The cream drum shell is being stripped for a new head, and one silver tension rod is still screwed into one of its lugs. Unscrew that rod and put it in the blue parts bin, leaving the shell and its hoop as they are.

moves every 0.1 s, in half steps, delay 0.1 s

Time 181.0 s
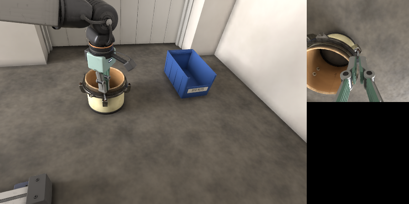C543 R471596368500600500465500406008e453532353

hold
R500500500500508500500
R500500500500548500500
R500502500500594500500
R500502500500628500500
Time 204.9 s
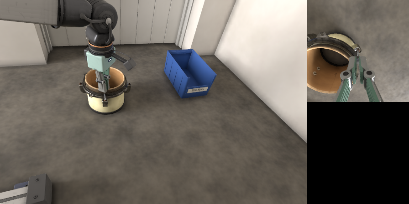C543 R471595368500600500465500406011e452532353

hold
R500500500500508500500
R500500500500548500500
R500502500500592500500
R500502500500628500500
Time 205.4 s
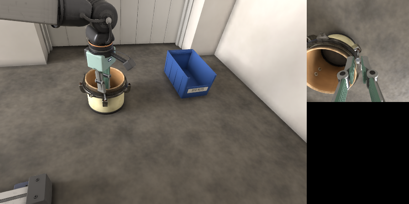C543 R471595368500600500453500412013e452532353

R500502500500642500500
R500500500500648500500
R500500500500648500500
R500500500500650500500
R499500502500650500500
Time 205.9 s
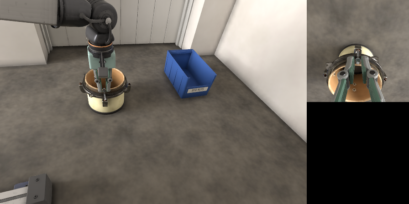C543 R471595368500600500400500493013e452532353

R499500502500650500500
R500500500502650501500
R500500500502650501500
R500500500502650501500
R500502500500650500500
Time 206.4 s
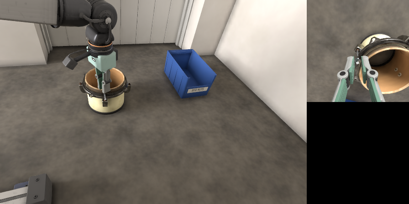C543 R471595368500600500447500585013e452532353

R500500500499650502500
R500500500499648502500
R500500500500648500500
R500500500500650500500
R500500500500650500500
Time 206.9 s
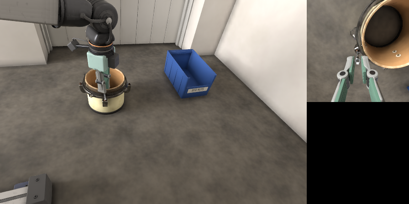C543 R471595368500600500548500587013e452532353

R500500500500650500500
R500500500500650500500
R500500500500650500500
R500500500500642500487
R500500500500602500500
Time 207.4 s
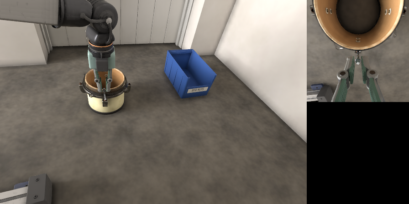C543 R471595368500600500600500499013e452532353

hold
hold
R500500500500498500500
R500500500500454500500
R500500500500408500500
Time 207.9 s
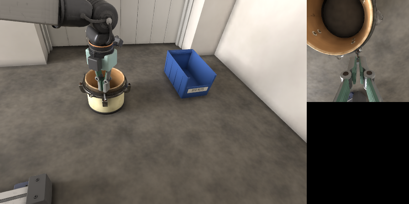C543 R471595368500600500595500468005e452532353

R500500500500372500500
R500500500500358500500
R500500500500352500500
R500500500500350500500
R500500500500350500500
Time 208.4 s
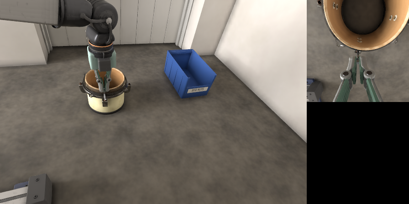C543 R471595368500600500583500555005e452532353

R500500500500350500500
R500500500500350500500
R500500500500350500500
R502500501500352500500
R502500501500352500500
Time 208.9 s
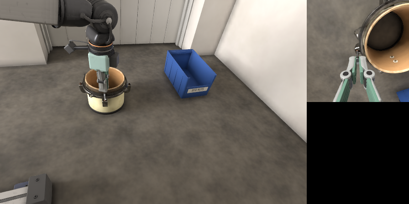C543 R471595368500600500491500600005e452532353

R502500501501350498500
R500500500503350499500
R500500500501350498500
R500500500500350500500
R500500500500350500500
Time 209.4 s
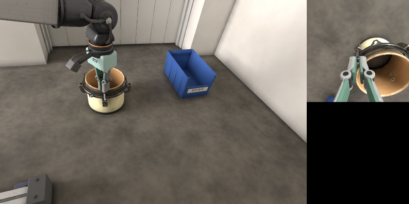C543 R471595368500600500408500540005e452532353

R500500500500350500500
R500500500500350500500
R500498500500350500500
R500498500500352500500
R500498500501360498500
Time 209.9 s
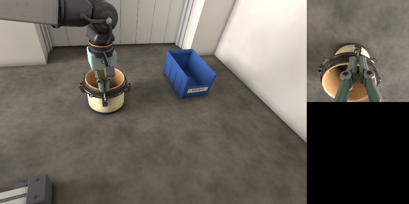C543 R471595368500600500421500439005e452532353

R500498500501398498500
hold
R500498500500478500500
hold
hold
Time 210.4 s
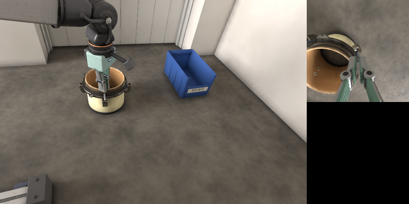C543 R471595368500600500465500406005e452532353

hold
R500498500500500500510
R500498500500500500507
hold
hold
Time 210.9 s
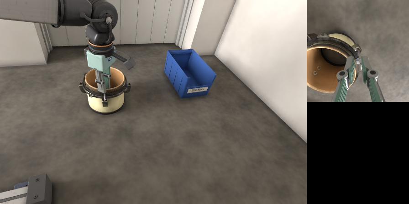C543 R471595368500600500465500406013e452531353

R500500500500526500500
R500500500500572500500
R500500500500612500500
R500502500500636500500
R500502500500646500500
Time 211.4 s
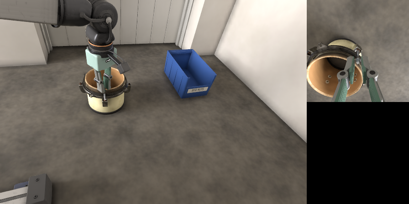C543 R471595368500600500417500444013e452531353

R500502500500650500500
R500500500500650500500
R500500500500650500500
R500500500500650500500
R500500500500650500500
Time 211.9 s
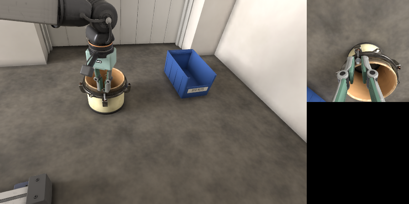C543 R471595368500600500407500536013e452532353

R500500500500648500500
R500500500500648500500
R500500500500650500500
R500500500502650501500
R500500500502650501500
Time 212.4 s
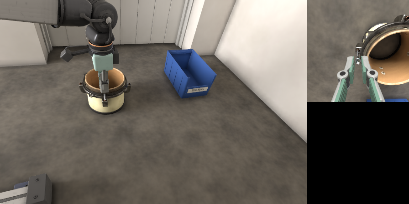C543 R471595368500600500487500599013e452532353

R500500500500650500500
R500500500500650500500
R500500500500650500500
R500500500500648500500
R500500500500648500500
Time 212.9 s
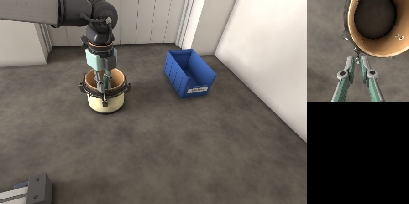C543 R471595368500600500581500559013e452532353

R500500500500650500500
R500500500500650500500
R500500500500624500487
R500500500500578500500
hold
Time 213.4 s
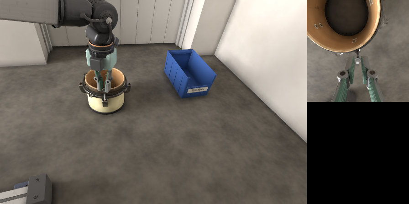C543 R471595368500600500595500468005e452532353

hold
hold
hold
R500500500500476500500
R500500500500430500500
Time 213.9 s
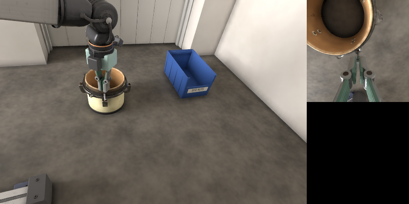C543 R471595368500600500595500468005e452532353

R500500500500388500500
R500500500500362500500
R500500500500354500500
R500500500500352500500
R500500500500350500500
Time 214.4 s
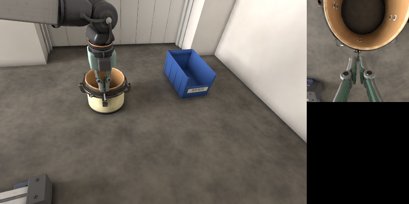C543 R471595368500600500583500555005e452532353

R500500500500350500500
R502500501500350500500
R502500501500350500500
R502500501500350500500
R500500500500350500500
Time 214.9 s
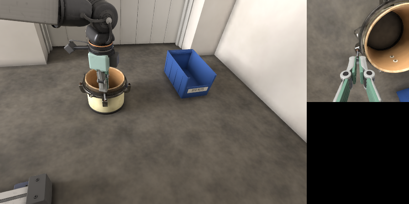C543 R471595368500600500491500600005e452532353

R500500500500352500500
R500500500500352500500
R500500500500350500500
R500500500500350500500
R499500502501350498500
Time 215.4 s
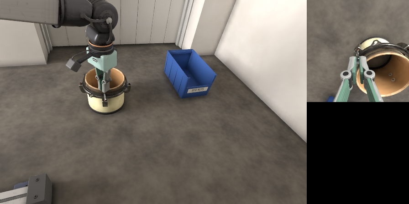C543 R471595368500600500408500540005e452532353

R499500502501350498500
R499500502500350500500
R500498500500350500500
R500498500500350500500
R500498500502352501500
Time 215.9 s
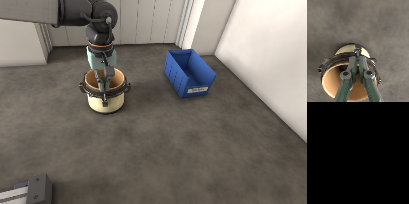C543 R471595368500600500421500439005e452531353

R500498500500376500500
R500498500500422500500
hold
hold
hold
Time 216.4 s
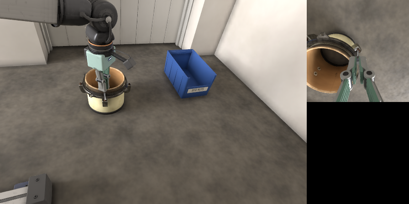C543 R471595368500600500465500406005e452531353

hold
R500490500
R500476500
R500450500
R500432500
R500422500
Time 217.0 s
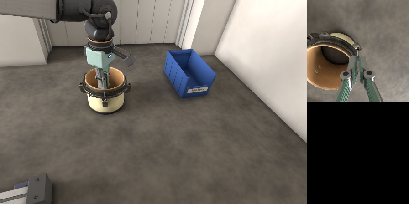C543 R471590368500600500465500406005e452525353

R500428500
R500452500
R500474500
hold
hold
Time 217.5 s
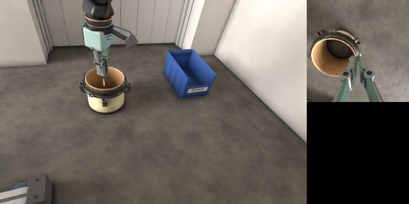C543 R471578368500600500465500406005e452517353

hold
hold
B505500500
B513500500
B523500500
B532500500
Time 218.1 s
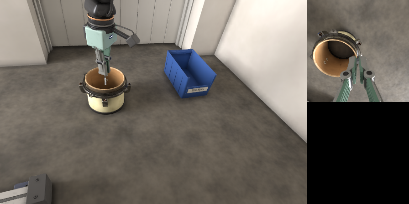C543 R474578370500600500465500406005e457517354

B540500500
B548499500
B554499500
B560500500
B564500500
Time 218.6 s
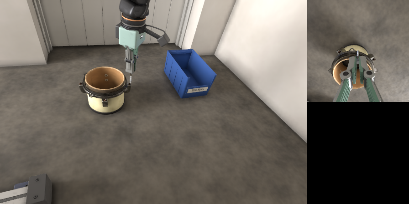C543 R498578377500600500465500406005e482517363

B567500500
B568500500
B568499500
B568499500
B566500500
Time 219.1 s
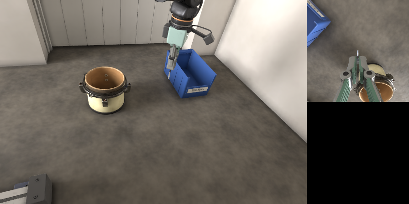C543 R533578389500600500465500406005e517517375

B562500500
B557500500
B552500500
B545499500
B537500500
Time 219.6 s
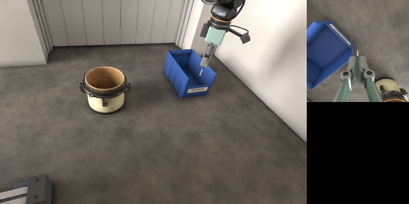C543 R563578399500600500465500406005e546517384

B528500500
B520499500
B510500500
hold
hold
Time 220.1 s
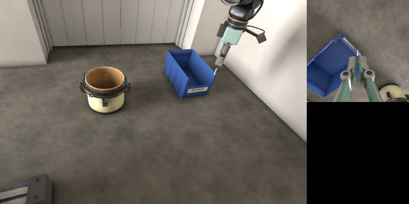C543 R574578403500600500465500406005e555517387

hold
hold
hold
R492500521499500497500
R484500543498500493500
R473500573495500490500
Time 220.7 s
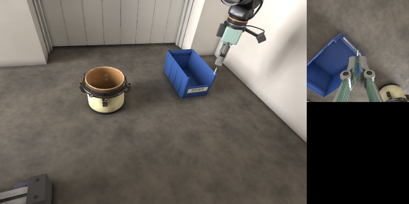C543 R573578404501600500465500406005e553517390

R467502595494500487500
R459502617495500485500
R455502628495500483500
R457500623495500483500
R461500605495500485500
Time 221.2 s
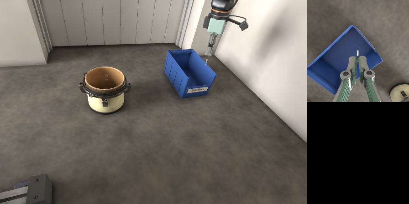C543 R565579426511599496465500406005e541518413

R471500579495500485500
R480502554496500488500
R488502532
hold
hold
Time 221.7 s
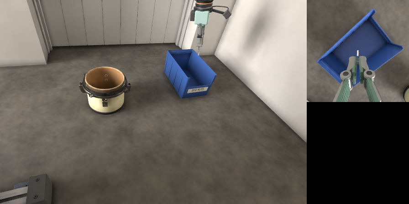C543 R560579440519598493465500406005e534518425

hold
hold
R501518498
R500540496
R500568494
R501588492
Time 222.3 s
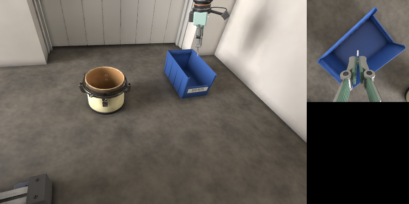C543 R560583440519598493465500406005e534523425

R500608494
R500622494
R499622497
R499614497
R498594499
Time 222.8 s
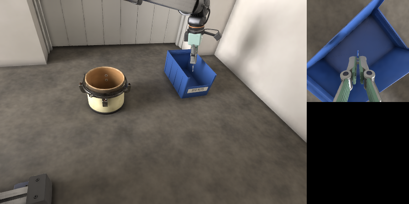C543 R560608439519598493465500406005e534545424

R500574500
R500550500
R500530500
R500514500
hold
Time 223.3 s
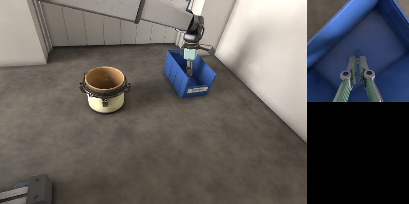C543 R560618439519598493465500406005e534554424

hold
hold
R500500500500500500524
hold
hold
hold
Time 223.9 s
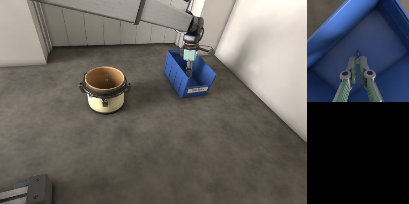C543 R560619439519598493465500406023e534555424

hold
hold
R500498500
R500486500
R500472500
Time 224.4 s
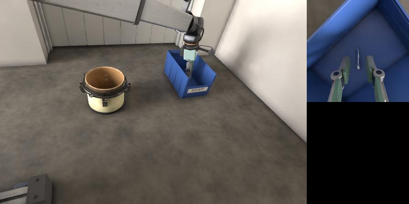C543 R560619439519598493465500406030e534554424

R500448500
R500426500
R500396500
R500378500
R500372500
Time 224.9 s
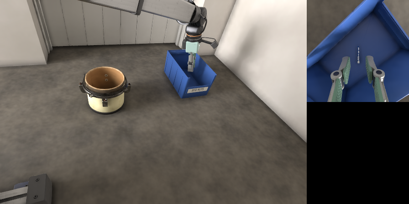C543 R560602439519598493465500406030e534539424

R500382500
R500402500
R500424500
R500452500
hold
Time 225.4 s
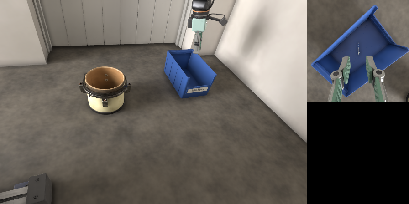C543 R560583439519598493465500406030e534522424

R500492500
hold
hold
hold
hold
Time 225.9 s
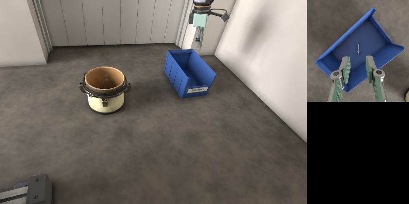C543 R560581439519598493465500406030e534521424

hold
hold
hold
hold
hold
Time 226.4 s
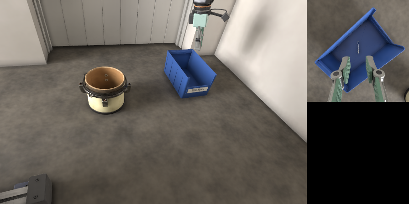C543 R560581439519598493465500406030e534521424

done
